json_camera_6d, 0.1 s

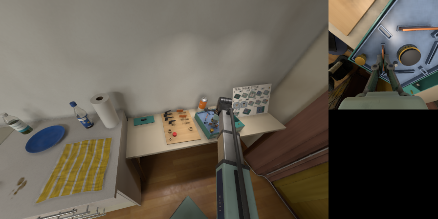R 396 118 876, 1 72 70, 49 -61 62, 3. Base. Camera 789, 0 -72 -70
{"arm": {"position": [0.396, 0.118, 0.876], "rotation": [-0.871, -0.338, 0.356, 0.491, -0.610, 0.622], "gripper": 0.003}, "base": [0.000, 0.000, 0.000]}

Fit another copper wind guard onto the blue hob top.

{"arm": {"position": [0.396, 0.118, 0.876], "rotation": [-0.871, -0.336, 0.358, 0.491, -0.610, 0.622], "gripper": 0.018}, "base": [0.000, 0.000, 0.000]}
